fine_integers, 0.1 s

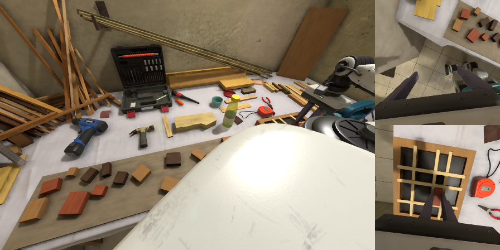R 24 -714 55, 0 0 -100, 85 -53 0, 24. L 330 330 225, 0 0 -100, 0 -100 0, 128. Base. Camera 125 -59 465, 48 -51 -71, -73 -68 0
2415,-71436,5488,27433,15231,-12,2381,33009,32995,22549,31390,-33,73,12800,0,0,0

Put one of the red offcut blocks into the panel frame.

2416,-71440,5082,27430,15224,-11,12,33009,32999,22548,31390,-32,74,12800,-2,5,-2
